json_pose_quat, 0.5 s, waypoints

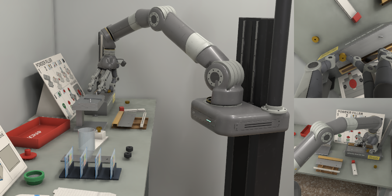R 361 -644 97, 4 3 -100, 80 59 5, 18, tips 0 -22 175, 30 109 170, 0 19 177, -30 109 168. Base. Camera 819 1273 493, -32 -92 -22, -94 33 2
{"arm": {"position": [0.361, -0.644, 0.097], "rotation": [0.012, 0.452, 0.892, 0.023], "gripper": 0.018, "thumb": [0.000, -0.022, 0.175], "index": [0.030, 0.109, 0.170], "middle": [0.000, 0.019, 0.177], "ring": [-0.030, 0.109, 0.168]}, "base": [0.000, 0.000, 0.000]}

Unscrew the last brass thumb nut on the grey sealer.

{"arm": {"position": [0.361, -0.644, 0.100], "rotation": [0.008, 0.314, 0.949, 0.025], "gripper": 0.020, "thumb": [0.000, -0.025, 0.175], "middle": [0.000, 0.021, 0.177]}}
